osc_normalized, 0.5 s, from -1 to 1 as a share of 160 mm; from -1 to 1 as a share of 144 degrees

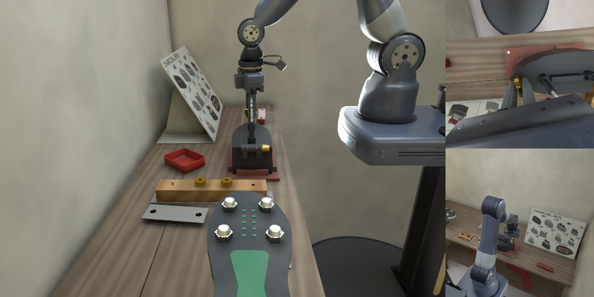R 441 5 120, 0 0 -100, -21 98 0, 13. Base. Camera 452 925 412, 7 -91 -40, -100 -7 -4

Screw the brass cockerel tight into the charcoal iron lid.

[-0.002, 0.000, -0.002, 0.000, 0.000, 0.000, 0.12, 0.000, 0.000, 0.000]
